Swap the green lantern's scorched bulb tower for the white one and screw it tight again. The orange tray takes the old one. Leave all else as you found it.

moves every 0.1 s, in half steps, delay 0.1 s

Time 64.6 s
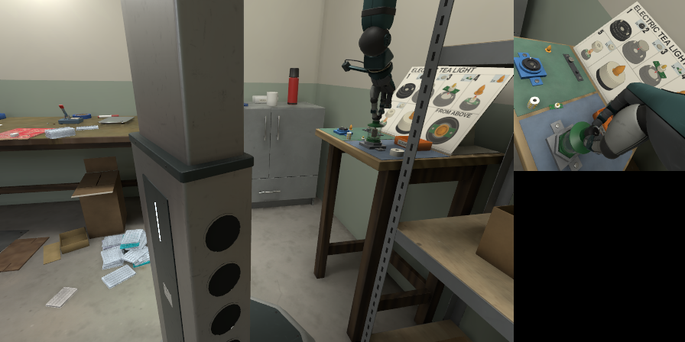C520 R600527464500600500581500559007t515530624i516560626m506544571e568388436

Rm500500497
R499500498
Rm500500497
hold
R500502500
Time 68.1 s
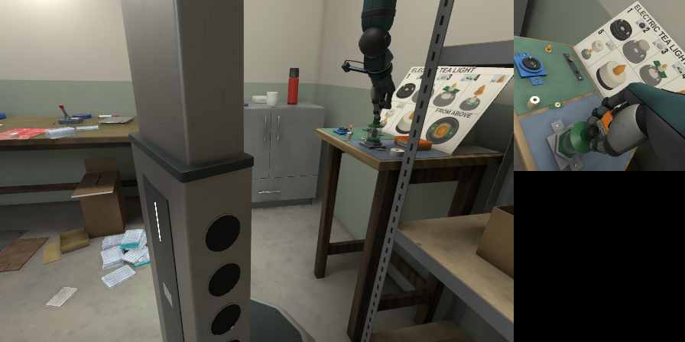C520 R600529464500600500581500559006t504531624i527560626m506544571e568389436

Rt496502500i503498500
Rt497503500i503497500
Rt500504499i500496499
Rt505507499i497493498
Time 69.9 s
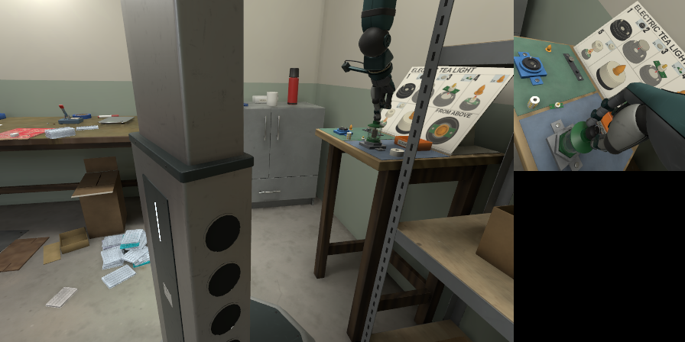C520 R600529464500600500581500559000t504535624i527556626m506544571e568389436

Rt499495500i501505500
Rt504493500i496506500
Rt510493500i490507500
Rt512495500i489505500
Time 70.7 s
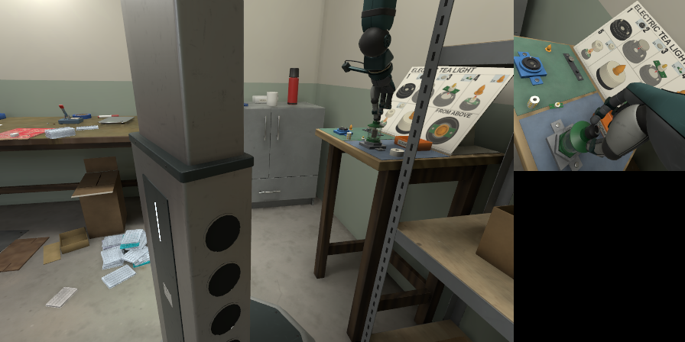C520 R600529464500600500581500559012t513528624i518566626m506544574e568389436

R500504500t504498500i497502500
R497506499t501503500i498497500
R497506499t501505500i499495500
Ri499494500
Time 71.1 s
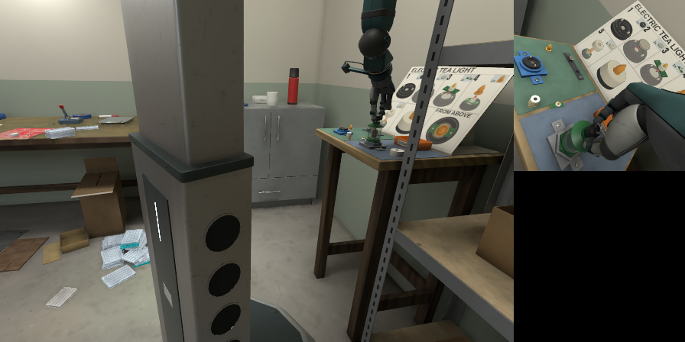C520 R599530464500600500581500559009t515530624i515564626m506544574e568390436

Rt500505500i500493500
Rt500502500i500498499
Rt500503499i501494498m500500499
Rt501507498i502491497m500500497
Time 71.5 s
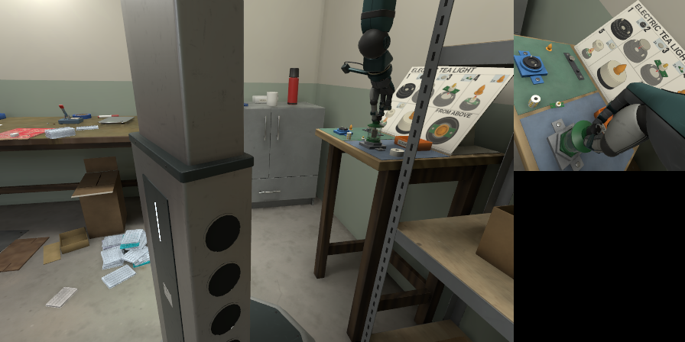C520 R599530464500600500581500559007t515531625i515562626m506544574e568390436

Rt501511496i502488496
Rt501511497m500500497
Rm500500497
Rm500500497
Rm500500497
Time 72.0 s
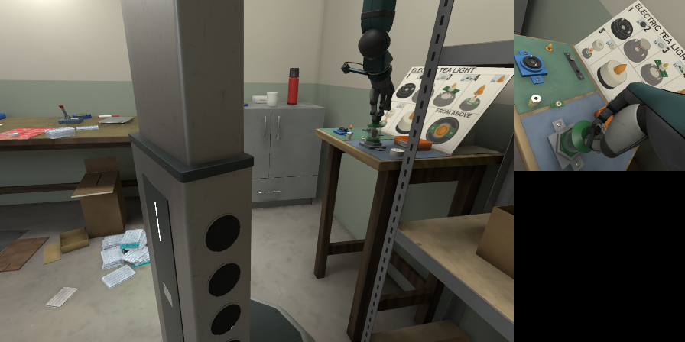C520 R599530464500600500581500559006t515531624i516560625m506544570e568390436

hold
Rt501512497i502489497m500500501
Rt501503499i501497499m500500502
Rt500495500i500505500m500500503
Rm500500503
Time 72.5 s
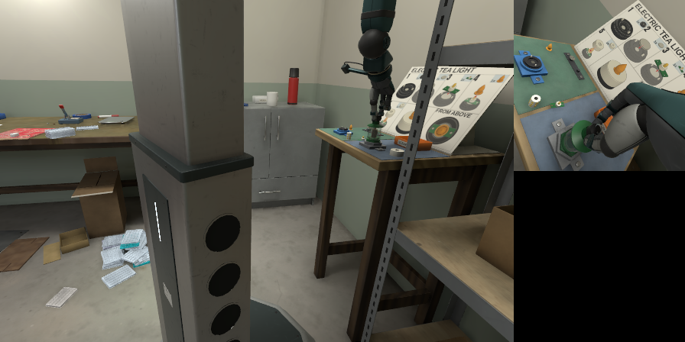C520 R599530464500600500581500559008t516530624i516562625m506544570e568390436

Rt500496500i499503500m500500503
Rt501498500m500500503
hold
Rt501502500i500498500m500501502
Rt501507499i501493499
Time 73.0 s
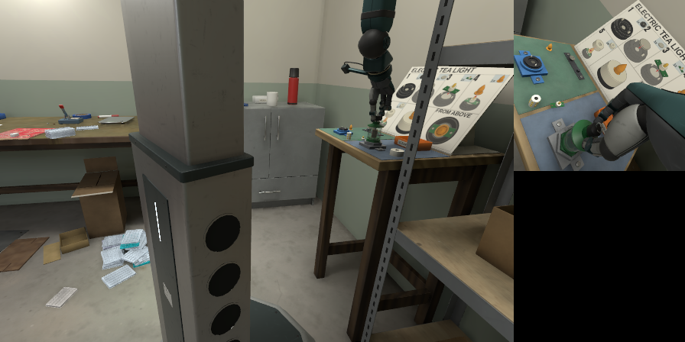C520 R599530464500600500581500559013t516527624i515565625m507544574e568390436

Rt501513498i502487498
Rt500515497i502485496m500500501
Rt497512497
hold
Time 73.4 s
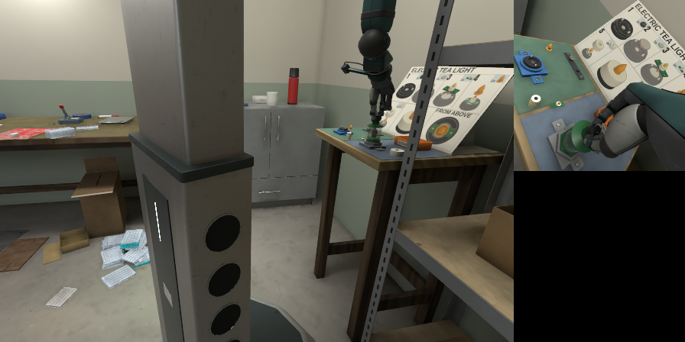C520 R599530464500600500581500559006t516531624i516561625m507545575e568390436

Rt498512497i503487496
Rt498513497m500500501
Ri504487496
Rt498514497
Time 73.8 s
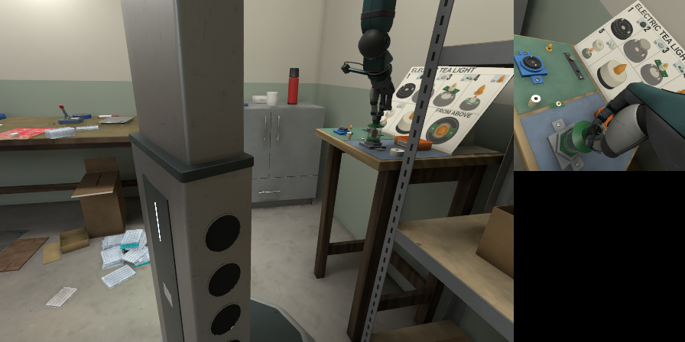C520 R599530464500600500581500559006t513532624i517561626m507545576e568390436

Ri503486495
hold
Rt502513497
Rt499499500i502500500
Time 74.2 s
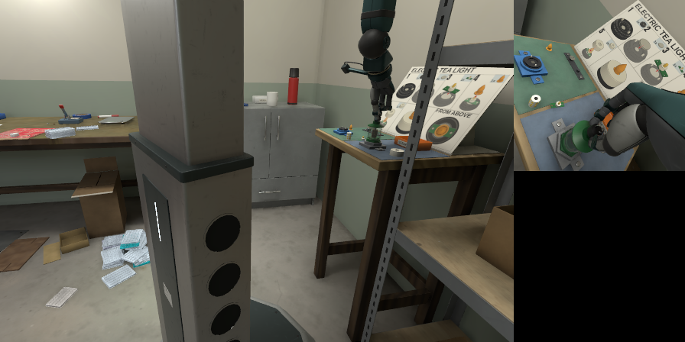C520 R599530464500600500581500559002t506534624i523558625m507545576e568390436

Rt499495500i503503500
Ri503504500
Rt503495500i499504500
Rt507496500i494504500
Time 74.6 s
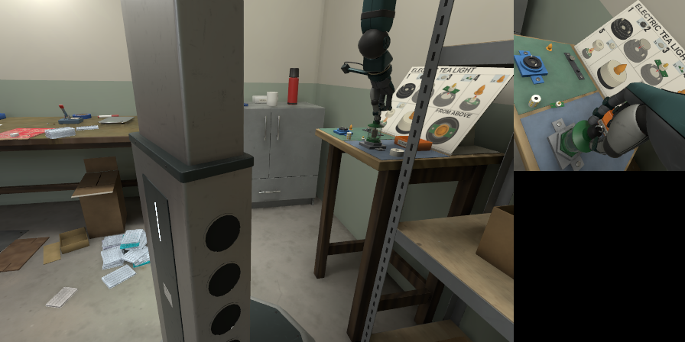C520 R599530464500600500581500559008t505530624i525561625m507545576e568390436

Rt510497500i490503500
Rt509499500i492501500
Rt505503499i496496499
Rt502510499i500490498
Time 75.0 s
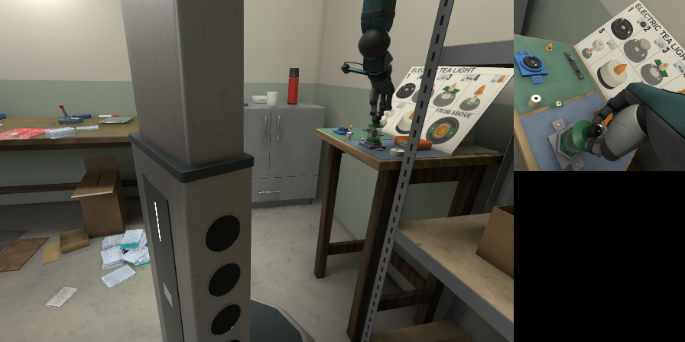C520 R599530464500600500581500559013t516527624i516565625m507545576e568390436

Rt501514498i502485497
Rt498513498i502487497
hold
Ri502487496
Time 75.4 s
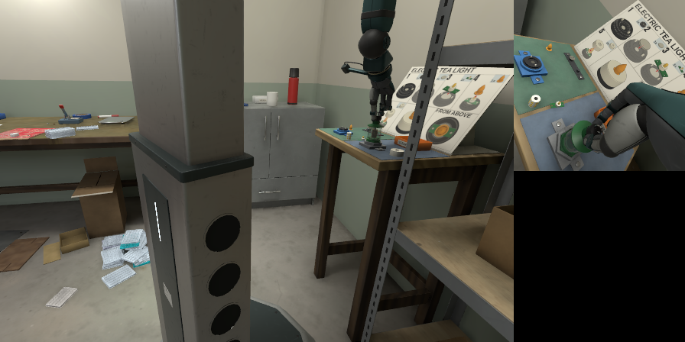C520 R599530464500600500581500559006t515532625i516561626m507545576e568390436

Rt498511497
hold
hold
Rt499512497
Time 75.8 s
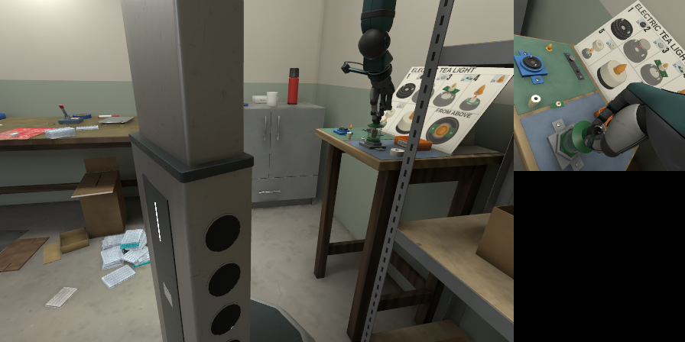C520 R599529464500600500581500559006t514532625i516561626m507545576e568390436

Ri503487496
hold
Rt500499500i501500500
Rt500496500i500503500
Rt499495499i500504499
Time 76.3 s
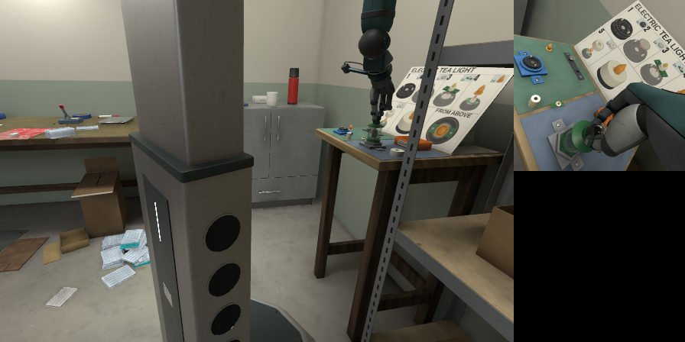C520 R600529464500600500581500559007t514531625i517562626m507545576e568390436

Rt500496499
Rt501498500i499502500
Rt502499500i498501500
Rt503500500
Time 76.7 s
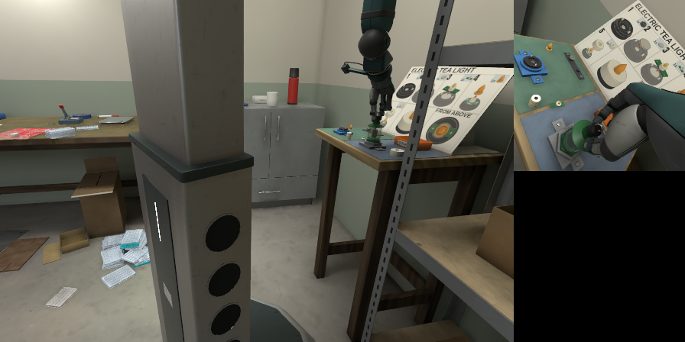C520 R599530464500600500581500559014t515527624i516566625m507545576e568390436

Rt502502500i499497500
Rt501508499i501492499
Rt500514498i502486498
Rt500514497i502485496
Rt498512497
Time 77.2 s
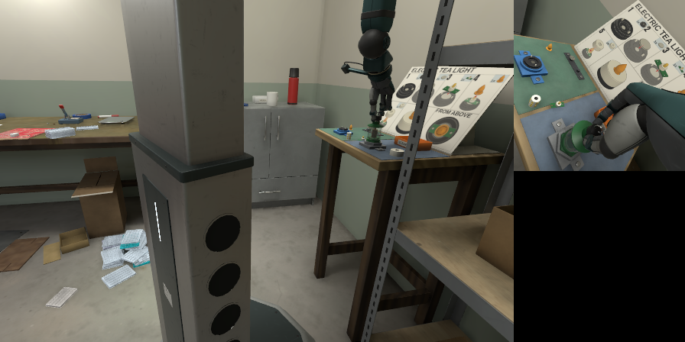C520 R599530464500600500581500559007t516531624i516561626m507545576e568390436

Rt498511497
hold
hold
Rt499512497
hold
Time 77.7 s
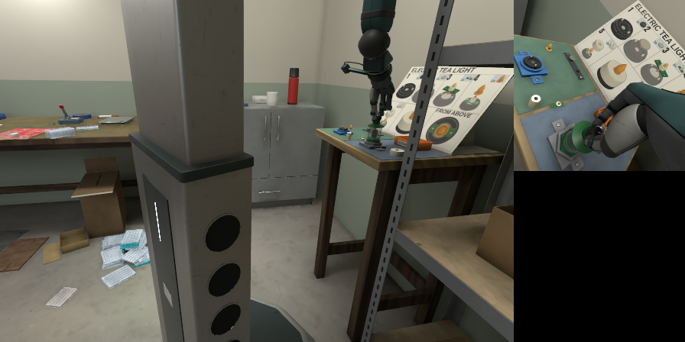C520 R599530464500600500581500559006t514531624i515561625m507545576e568390436

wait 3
Rt502508498i502492498
Rt501500499i501500499
Rt501495500i500504500
hold
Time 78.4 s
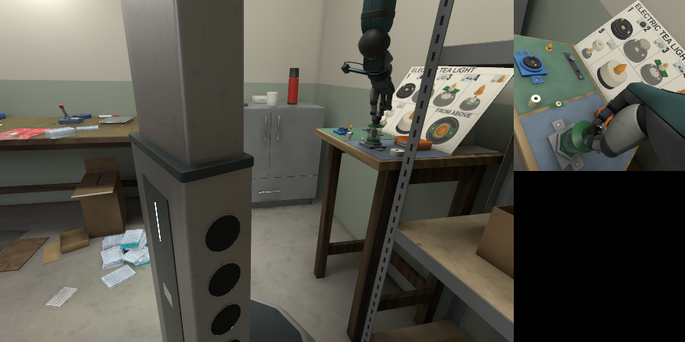C520 R599530464500600500581500559009t516530624i516562625m507545576e568390436

hold
hold
Ri500501500
Ri500501500
Rt500501500m500499499
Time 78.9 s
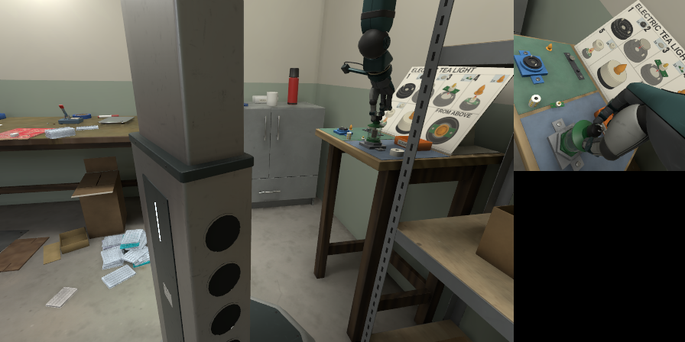C520 R599530464500600500581500559013t515527624i516565625m507544576e568390436

Rm500499498
hold
R501498502t500499500i500502500
R503492501
R503492501t500505500i500495500
Ri500495500
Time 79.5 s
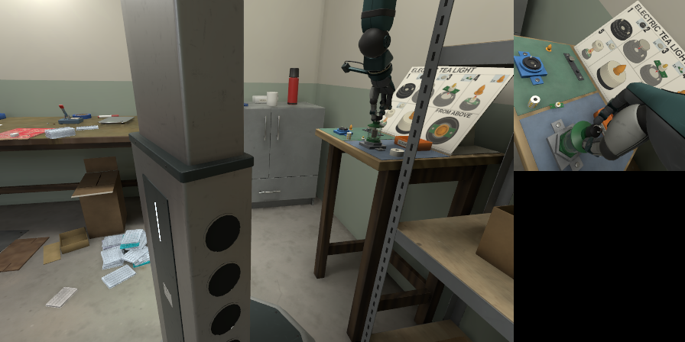C520 R600529464500600500581500559010t516529625i516564626m507544574e568389436

Ri500495500
Rt500505500i500499500
Rt500503499i500496499
Rt500507498i501492498m500500497
Rt501510496i502488496
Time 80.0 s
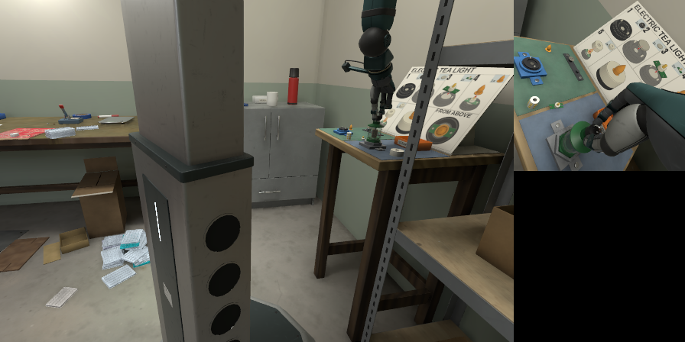C520 R600529464500600500581500559007t515531625i515563626m507544574e568389436

Rm500500497
R500496500t501511497i502489497m500500497
R500490500m500500497
R500488500i501490497m500500497
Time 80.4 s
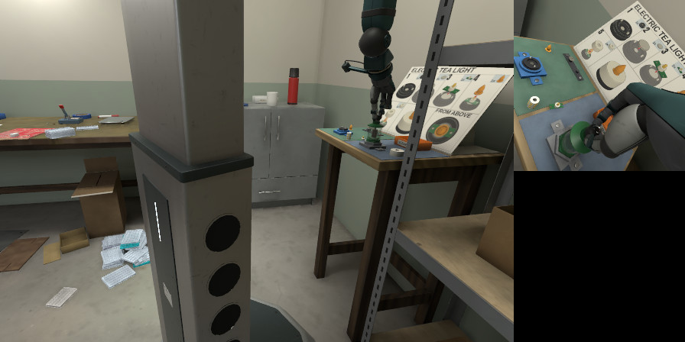C520 R600528464500600500581500559006t516532624i516561626m507544570e568388436

hold
Rm500500497
hold
hold
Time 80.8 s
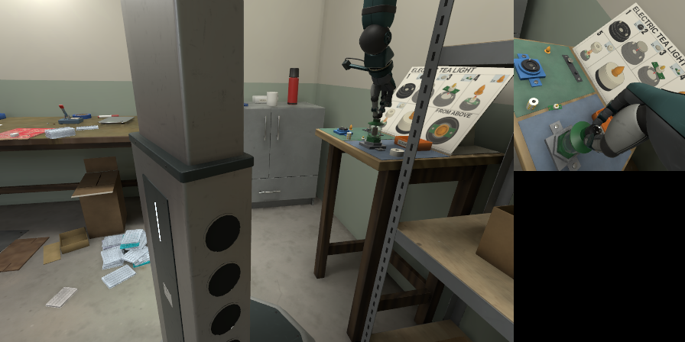C520 R600527464500600500581500559006t516532624i516561625m507544566e568387436

R500502500m500500497
R500506500
R500508500
R500508500m500501498
hold
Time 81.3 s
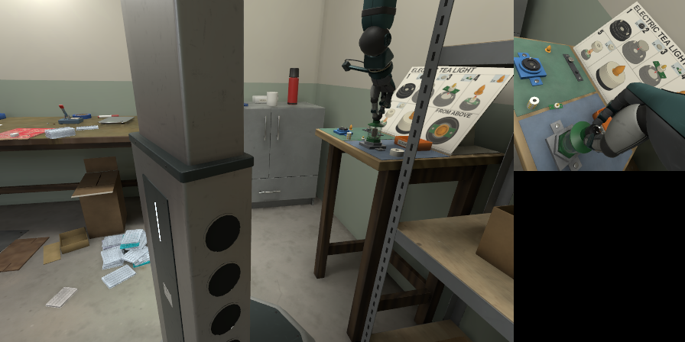C520 R600528464500600500581500559006t516532624i516561625m507544564e568389436

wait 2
Rt501508498i501493498m500500501
Rt500499500i500501500m500500502
Rt500495500i500505500m500500503
Rt496496500i503504500
Rt491499500i508501500m500500502
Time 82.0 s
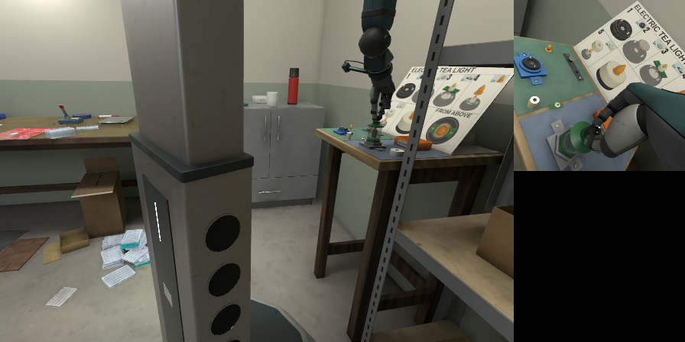C520 R600529464500600500581500559011t515529624i516564625m507545565e568389436

Rt487504500i512496500m500499502
Rt488506500i511494500
Rt495508500i506493500m500500502
Rt502509500i499492499
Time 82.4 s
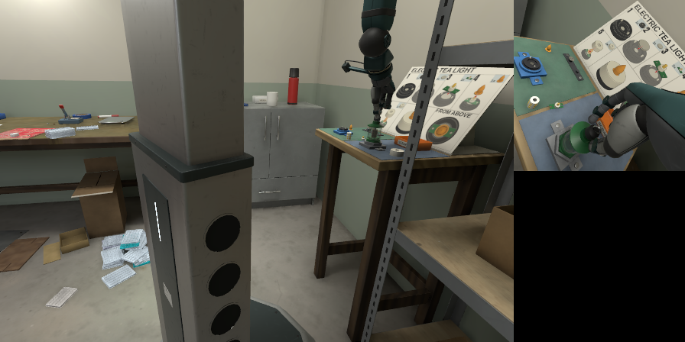C520 R600529464500600500581500559006t502532625i529561626m507544567e568389436

Rt507510499i495490498
Rt509507500i495492498m500500501
Rt508505499
hold
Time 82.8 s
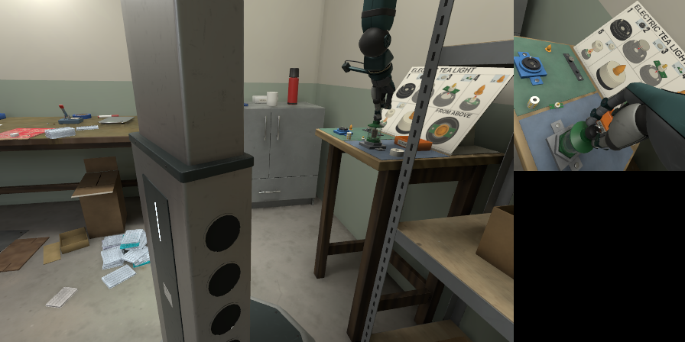C520 R600529464500600500581500559000t505536625i527557626m507545569e568389436

Ri497494498
Rt507506499i496494497
hold
Rm500500501
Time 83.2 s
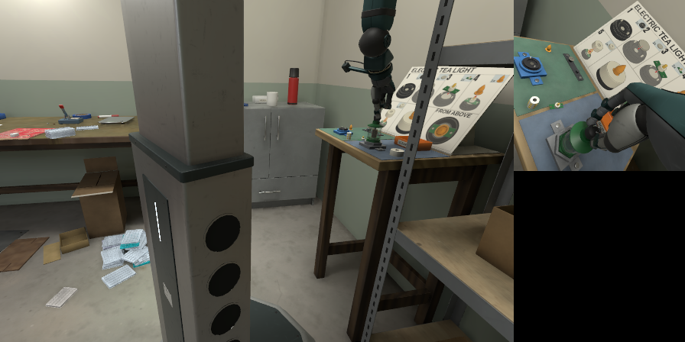C520 R600529464500600500581500559001t505535625i525557626m507545569e568389436

Rt507506499i497494498
hold
Rt501500500i499500500
Rt499499499i502502499
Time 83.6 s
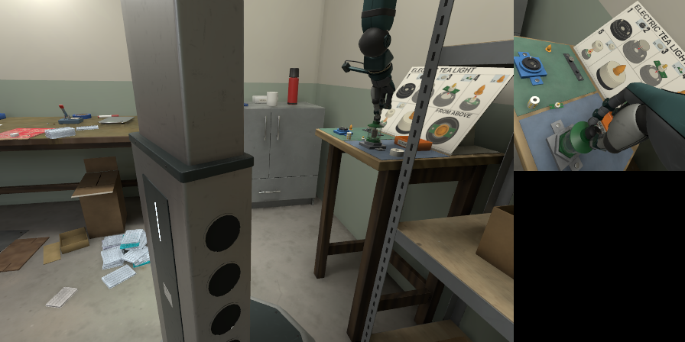C520 R600529464500600500581500559003t506534625i523559626m507545570e568389436

Rt498497499i504503499
Rt498498500
Rt497499500i503501500
Rt497501500i503499500
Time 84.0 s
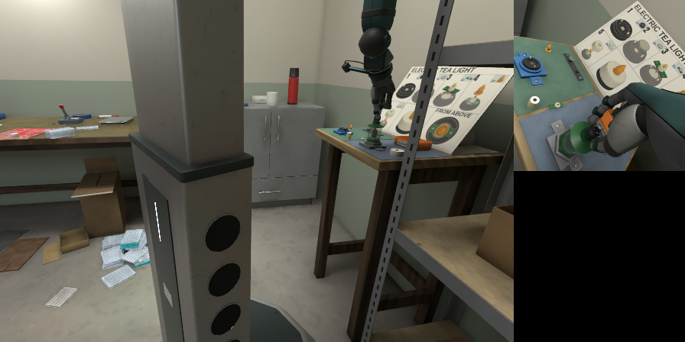C520 R600529464500600500581500559007t504531624i527562625m507545570e568389436

Rt497503500i503498501
Rt499504500i501496500
Rt502506500i498494500
Rt507508499i495491498
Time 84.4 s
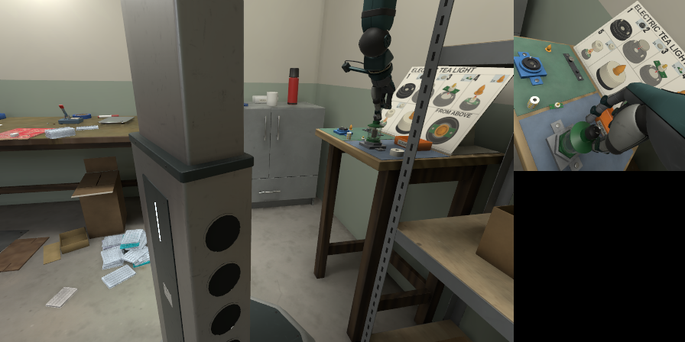C520 R600529464500600500581500559001t501535624i529558625m507545570e568389436

Rt508509499i494491498
Rt508505500i495494498
Ri497494498
hold
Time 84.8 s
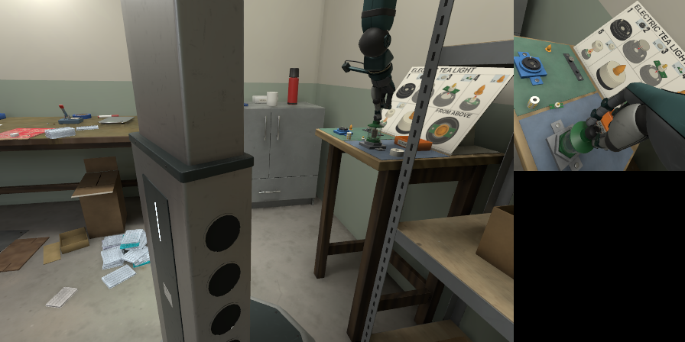C520 R600529464500600500581500559000t504536625i526557626m507545570e568389436

Rt507506499i498494498
hold
hold
hold
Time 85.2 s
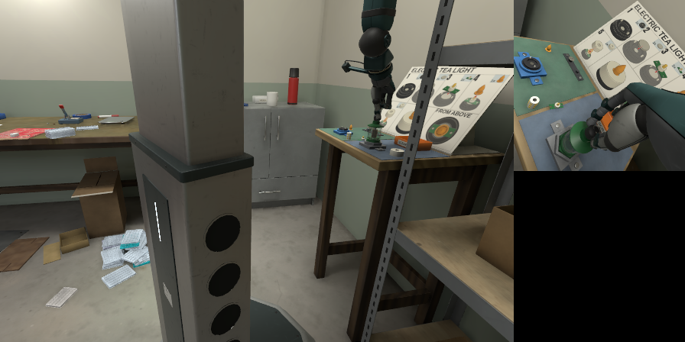C520 R600529464500600500581500559000t505536625i526557626m507545570e568389436

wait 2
Rt504507499
Rt500502500i501498499
Rt496498500i504502500
Rt497497500i503504500
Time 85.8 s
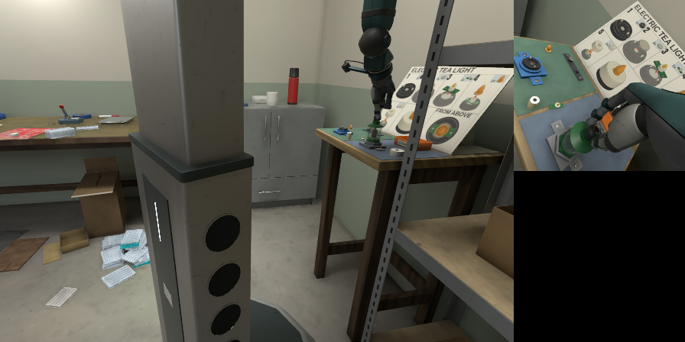C520 R600529464500600500581500559001t503535625i527557626m507545570e568389436

Rt502495500i499506500
Rt508494500i493507500
Rt512494500i489506500
Rt499500500i501500500
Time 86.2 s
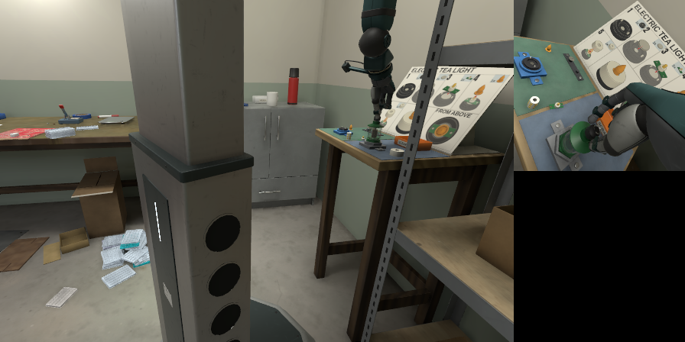C520 R600529464500600500581500559011t511529625i520565626m507545570e568389436

Rt500501500i499500500m500500502
Rt504499500i495501500m499499505
hold
hold
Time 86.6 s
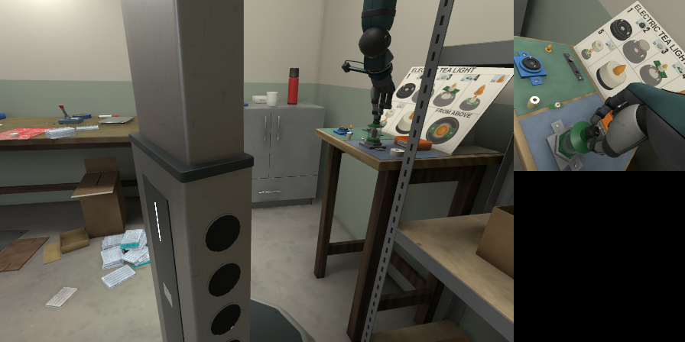C520 R600529464500600500581500559011t513529625i518566626m506544574e568389436

R499504498t502497499i498502499
R498506496t501507500i499494500
Rt500506500
R499502498i500495500
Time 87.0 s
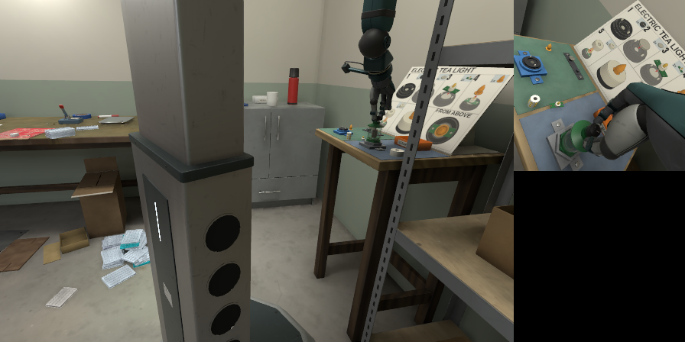C520 R600529464500600500581500559007t515531625i515563626m506544574e568390436

Rt500502499i500496499
Rt501506498i501493498m500500499
Rt501510497i502489497m500500497
Rt501512496i502488496
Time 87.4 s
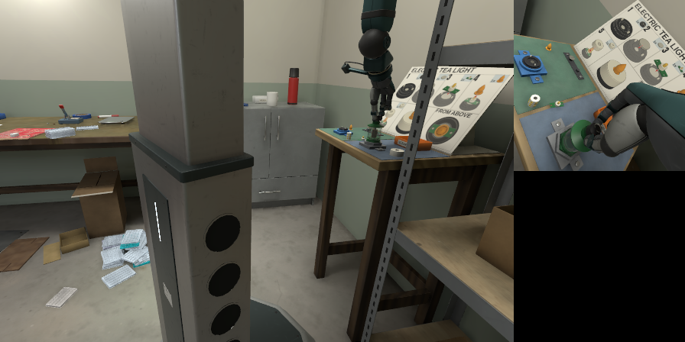C520 R600530463500600500581500559006t515532624i516562626m506544573e568390436

Rt501511497m500500497
Rt501511497m500500497
Rm500500497
Rm500500497
Rt501510497i501490497m500500501
Rt500500499i500500499m500500503
Rt500495500i500505500m500500504
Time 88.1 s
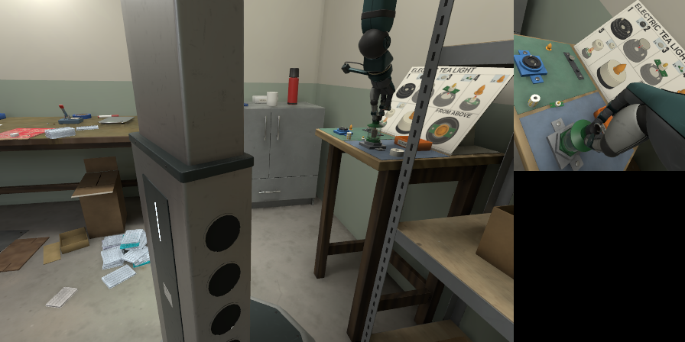C520 R600530463500600500581500559006t515532624i515561625m506544569e568390436

Rm500500504
Rt501497500
Ri499501500m500501503
hold
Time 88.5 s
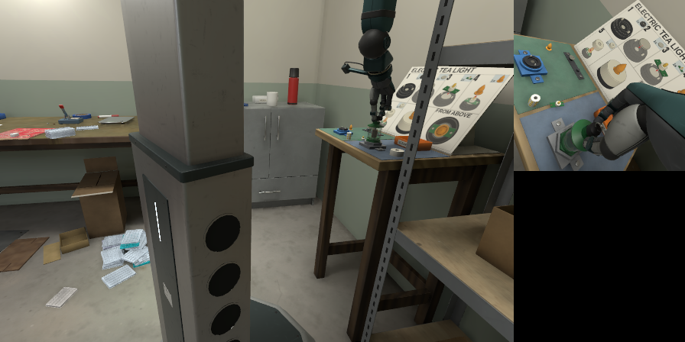C520 R600530463500600500581500559013t516528624i515566625m506544575e568390436

Rt501503500i500497500
Rt501509499i501491499m500500501
Rt501514497i502486497m500500501
Rt498514497i502486496
Rm500500501
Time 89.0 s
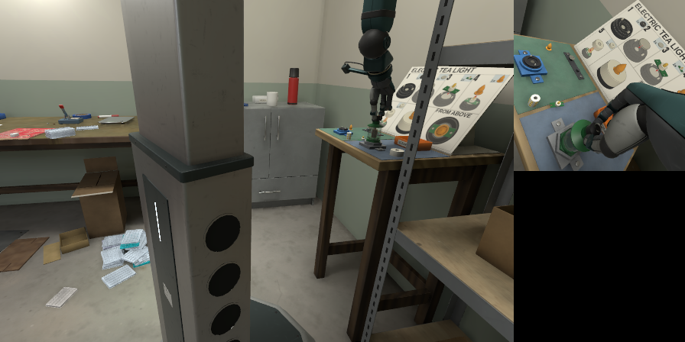C520 R600530463500600500581500559006t516532624i515562625m506545576e568390436

R500500500t498512497i503487496
Rt498512497
Rt498513497i504486496
Rt498514497i504486496m500500501
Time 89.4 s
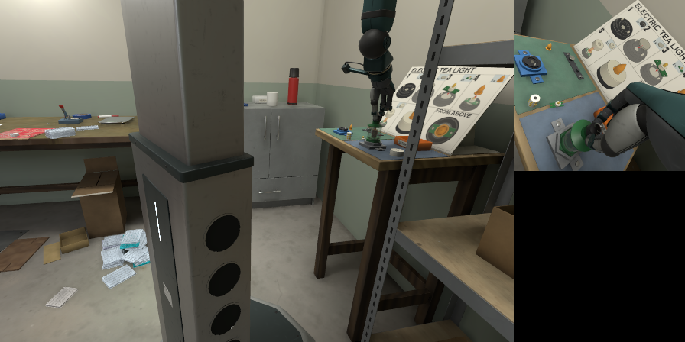C520 R600530463500600500581500559005t513533624i517562626m506545577e568390436

Rt499515497i504485496
Rt500515497
Rt503515498i501486496
Rt498502500i503497499
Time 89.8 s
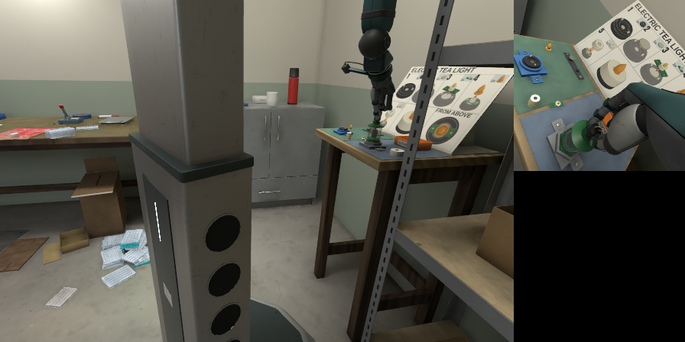C520 R600530463500600500581500559000t505536624i524559626m506545578e568390436

Rt497499500i503499499
Rt496497500i504501500
Rt498496500i502503500
Rt504494500i497506500
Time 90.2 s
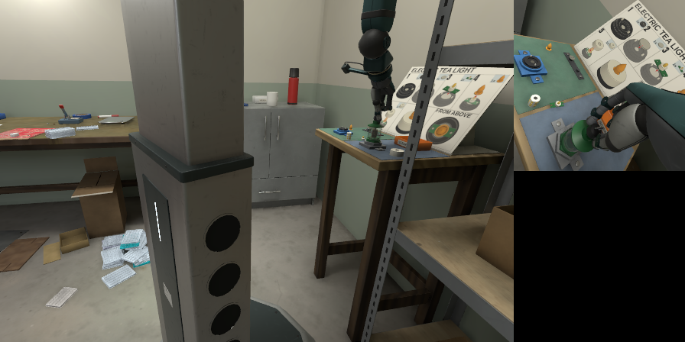C520 R600530463500600500581500559001t501535624i529559626m506545578e568390436

Rt510493500i490507500
Rt514494500i487506500
Rt511497500i490502500
Rt507504499i496495499
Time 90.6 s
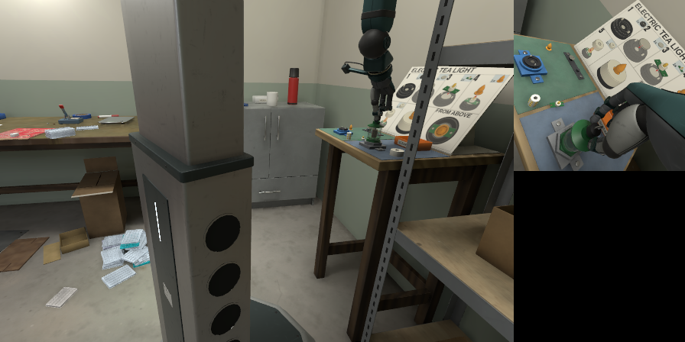C520 R600530463500600500581500559011t512529624i518566626m506545578e568390436

Rt503511498i500488498
Rt501515497i502485497
Rt498512497
Rt497512497i502487496
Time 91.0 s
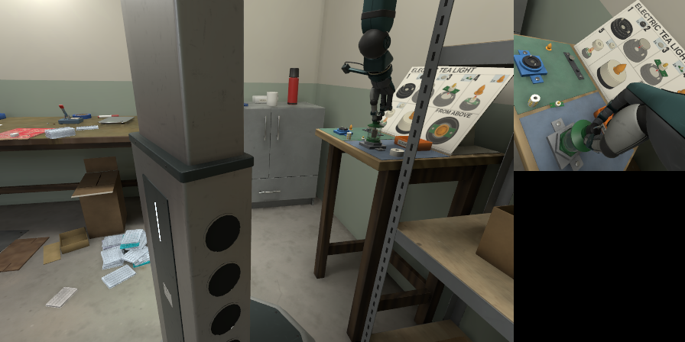C520 R600530463500600500581500559006t516532624i516562626m506545578e568390436

Ri503487496
Rt498513497i503486496
Rt499514497i504486496
Rt500515497
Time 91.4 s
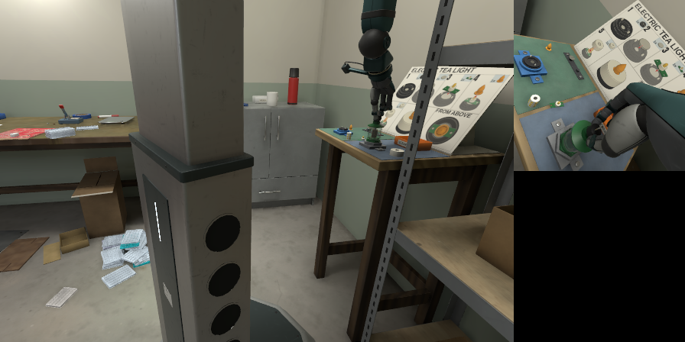C520 R600529463500600500581500559004t509533624i519560626m506545578e568390436

Rt501515497i502486495
Rt503515498i501486496
Rt504514498i500486496
Rt498501500i504498499
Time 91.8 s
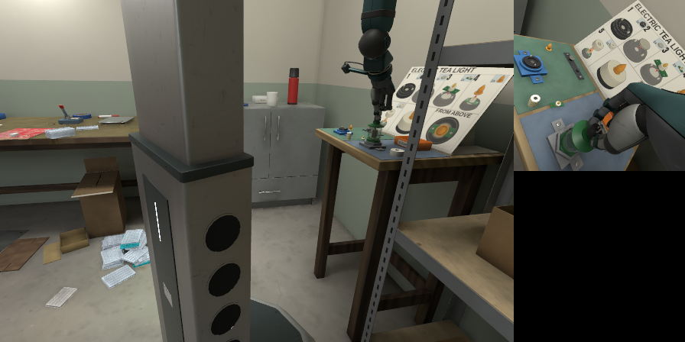C520 R600529463500600500581500559000t505537624i525558626m506545578e568390436

Rt496498500i505501499
Rt497497500
Rt501494500i499504500
Rt507492500i492507500
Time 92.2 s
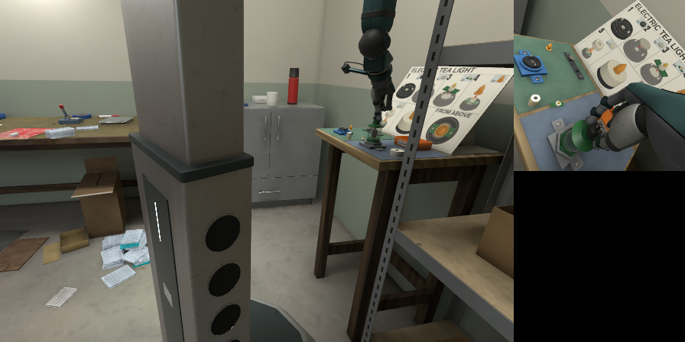C520 R600530463500600500581500559001t501535624i530559625m506545578e568390436

Rt513493500i487507500
Rt513495500i488505500
Rt508502500i493498500
Rt504509498i499490498
